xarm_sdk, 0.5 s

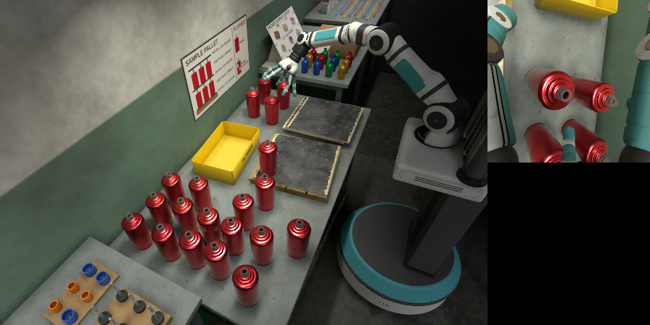R 797 -166 260, 41 46 -79, 74 -67 0, 155, tips 0 -86 146, 108 -35 134, 50 69 147, -50 69 147, -108 -35 134. Base. Camera 239 1114 1040, 39 -62 -69, -88 -47 -8
arm.set_servo_cartesian([796.6, -166.1, 259.8, -179.8, -38.0, 47.9])
arm.set_gripper_position(834)
arm.move_thumb(0.0, -85.9, 146.5)
arm.move_index(107.8, -35.1, 133.8)
arm.move_middle(50.1, 68.9, 146.9)
arm.move_ring(-50.2, 69.3, 146.9)
arm.move_little(-107.8, -35.1, 133.8)
base.move(0.0, 0.0, 0.0)

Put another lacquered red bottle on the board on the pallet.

arm.set_servo_cartesian([796.1, -165.3, 260.7, -179.9, -37.9, 48.0])
arm.set_gripper_position(837)
arm.move_thumb(0.0, -86.1, 146.5)
arm.move_index(110.9, -36.3, 130.8)
arm.move_middle(50.2, 69.6, 146.8)
arm.move_ring(-50.0, 69.3, 147.0)
arm.move_little(-110.9, -36.2, 130.8)
base.move(32.8, -37.7, 0.0)
